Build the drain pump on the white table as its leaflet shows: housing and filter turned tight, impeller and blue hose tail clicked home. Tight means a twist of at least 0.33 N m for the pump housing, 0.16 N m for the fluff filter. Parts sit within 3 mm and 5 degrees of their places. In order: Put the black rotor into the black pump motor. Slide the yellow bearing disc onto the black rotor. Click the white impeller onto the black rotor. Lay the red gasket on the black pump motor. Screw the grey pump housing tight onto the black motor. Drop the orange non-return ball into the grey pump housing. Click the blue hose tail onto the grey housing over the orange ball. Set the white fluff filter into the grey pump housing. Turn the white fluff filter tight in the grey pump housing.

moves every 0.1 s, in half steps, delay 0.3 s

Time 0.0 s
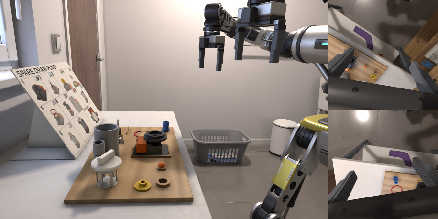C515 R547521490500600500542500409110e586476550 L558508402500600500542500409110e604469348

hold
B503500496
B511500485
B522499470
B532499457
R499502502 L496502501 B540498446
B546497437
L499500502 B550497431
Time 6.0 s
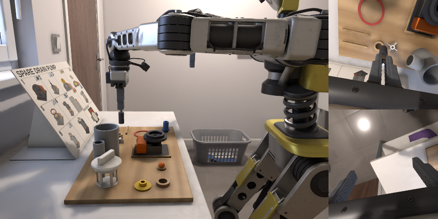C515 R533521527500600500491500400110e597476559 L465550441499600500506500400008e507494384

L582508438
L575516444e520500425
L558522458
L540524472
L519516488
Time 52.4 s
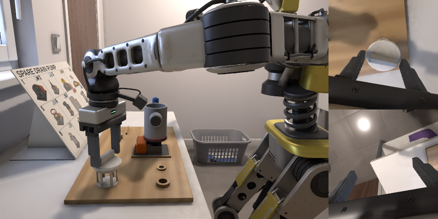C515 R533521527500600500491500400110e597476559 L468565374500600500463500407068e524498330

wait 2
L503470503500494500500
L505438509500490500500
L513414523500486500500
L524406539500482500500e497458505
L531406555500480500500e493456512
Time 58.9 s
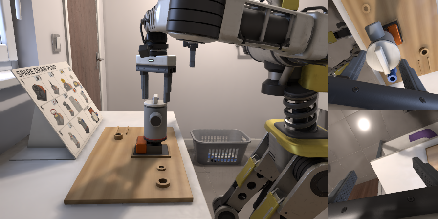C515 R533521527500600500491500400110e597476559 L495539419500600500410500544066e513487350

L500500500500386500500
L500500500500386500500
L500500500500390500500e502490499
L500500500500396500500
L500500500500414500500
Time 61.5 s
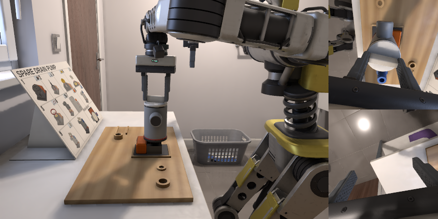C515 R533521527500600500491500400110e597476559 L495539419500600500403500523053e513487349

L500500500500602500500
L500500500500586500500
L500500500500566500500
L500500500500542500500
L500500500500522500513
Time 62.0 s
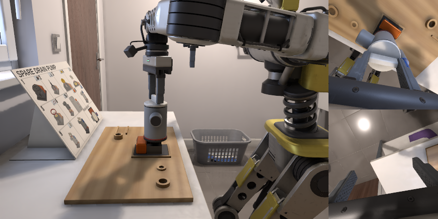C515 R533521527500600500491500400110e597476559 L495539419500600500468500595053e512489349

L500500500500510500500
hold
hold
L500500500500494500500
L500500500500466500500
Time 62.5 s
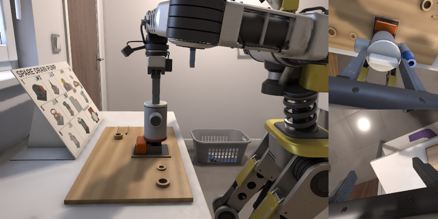C515 R533521527500600500491500400110e597476559 L495539419500600500497500600066e512490349

L500500500500434500500
L500500500500408500500e501488502
L500500500500394500500
L500500500500388500500
L500502500500386500500
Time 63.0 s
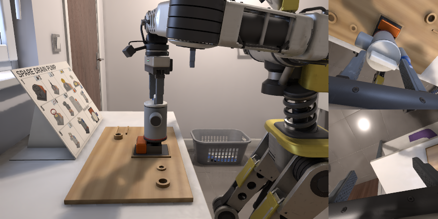C515 R533521527500600500491500400110e597476559 L495539419500600500463500593066e512490349

L500500500500386500500e501490502
L500500500500386500500
L500500500500386500500
L500500500500386500500
L500500500500386500500e501490502
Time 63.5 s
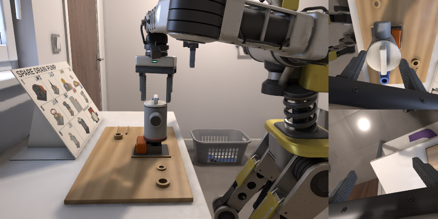C515 R533521527500600500491500400110e597476559 L495539419500600500401500511066e513487349

L498500501500388500500
L500500500500390500500
L500500500500396500500e502490499
L500500500500414500500
L500498500502436499500
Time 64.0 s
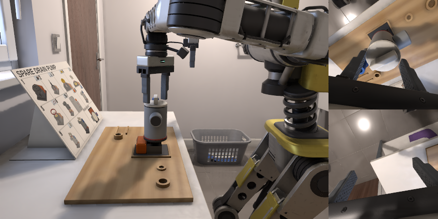C515 R533521527500600500491500400110e597476559 L495540419500600500443499418066e513486350

L499500498500458500500
L499500498500478500474
L500500500500492500500
L500500500500498500500
hold
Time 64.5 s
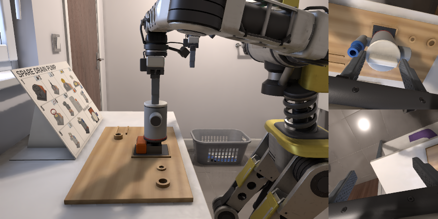C515 R533521527500600500491500400110e597476559 L495539419500600500503500400066e513484349

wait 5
L502500499
hold
hold
L502500499500534500500
L502500499500570500500e501502496
L502500499500596500500
L502500499500610500500
L502500499500616500500e499506502
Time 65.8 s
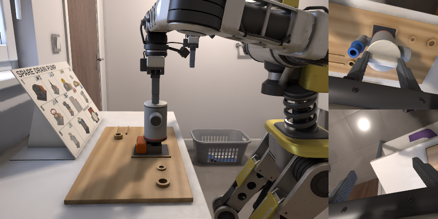C515 R533521527500600500491500400110e597476559 L495539419500600500495500400053e513485350

L502500499500618500500
L502500499500616500500
L502500499499616498500e499508498
L502500499499616498500
L502500499500616500500e500502500
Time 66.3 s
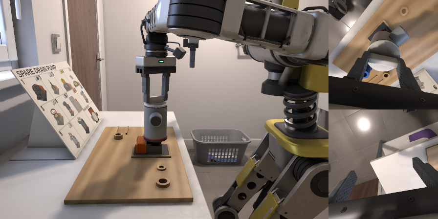C515 R533521527500600500491500400110e597476559 L495540419500600500413500451053e513486349

L501500498499616498500
L501500498499616498500
L501500498500612500500
L501500498498602501500e499504502
L499500498498584499500
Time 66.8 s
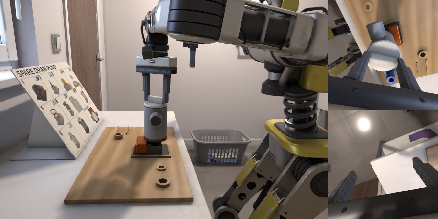C515 R533521527500600500491500400110e597476559 L495540419500600500417500556053e513488349

L499500498498564499500
L501500498498542501500
L501500498498524501500
hold
hold
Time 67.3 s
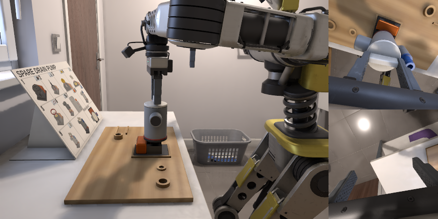C515 R533521527500600500491500400110e597476559 L495540419500600500489500599053e512490349

L499500498498508501522
hold
L500500500
hold
L500496500
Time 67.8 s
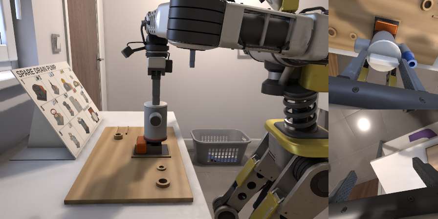C515 R533521527500600500491500400110e597476559 L495540419500600500498500600075e512490349

L500476500
L500450500e502470501
L501432502e503462503
L501424502e504462505
L500430500e504468505
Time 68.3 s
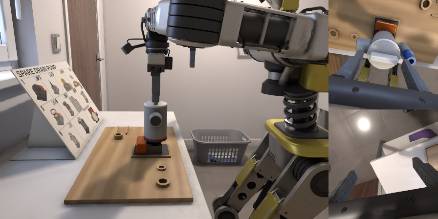C515 R533521527500600500491500400110e597476559 L495536419500600500499500600075e512489349

L500446500e504474505
L500472500
L500492500
hold
hold
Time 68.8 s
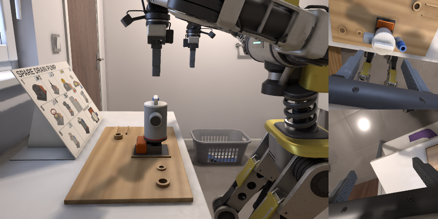C515 R533521527500600500491500400110e597476559 L495519419499600500500500600075e513480351

hold
hold
hold
hold
hold
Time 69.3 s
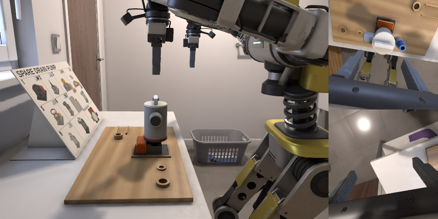C515 R533521527500600500491500400110e597476559 L495519419500600500500500600075e513479351

hold
hold
hold
hold
hold
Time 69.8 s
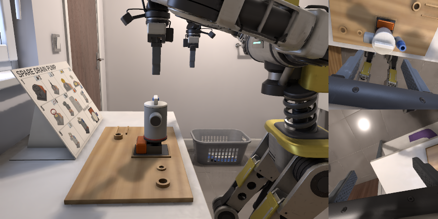C515 R533521527500600500491500400110e597476559 L495519419500600500500500600075e513479351

done
